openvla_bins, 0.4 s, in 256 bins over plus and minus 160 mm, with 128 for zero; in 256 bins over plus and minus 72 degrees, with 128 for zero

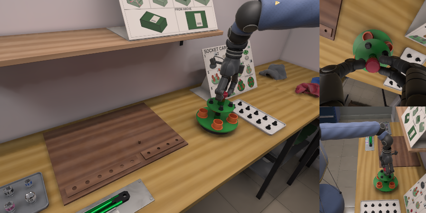R 272 -43 850, -5 84 54, 59 -42 70, 30, tips 0 -28 159, 15 24 161, -15 25 160. Base. Camera 574, 6 -83 -55

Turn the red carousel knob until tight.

128 128 128 127 140 136 48 128 124 128 128 128 127 128 127 128 128 128 128
